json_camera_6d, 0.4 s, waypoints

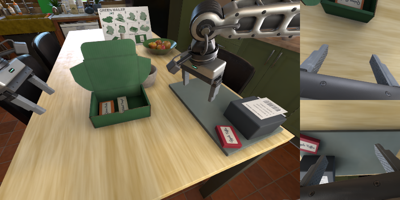R 160 -37 424, 21 61 77, -57 -56 60, 96. L -333 -1 401, 41 60 69, 26 64 -72, 85. Base. Head -15 42. Camera 399, 0 -74 -67
{"right": {"position": [0.160, -0.037, 0.424], "rotation": [-0.792, 0.566, -0.230, -0.573, -0.557, 0.601], "gripper": 0.096}, "left": {"position": [-0.333, -0.001, 0.401], "rotation": [0.874, -0.474, -0.104, 0.265, 0.645, -0.717], "gripper": 0.085}, "base": [0.000, 0.000, 0.000], "head": [-0.262, 0.735]}

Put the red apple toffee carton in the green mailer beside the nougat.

{"right": {"position": [0.239, 0.021, 0.373], "rotation": [-0.959, 0.275, 0.065, -0.142, -0.667, 0.731], "gripper": 0.096}, "left": {"position": [-0.333, 0.000, 0.401], "rotation": [0.875, -0.474, -0.103, 0.265, 0.645, -0.717], "gripper": 0.085}, "base": [0.000, 0.000, 0.000], "head": [-0.262, 0.734]}
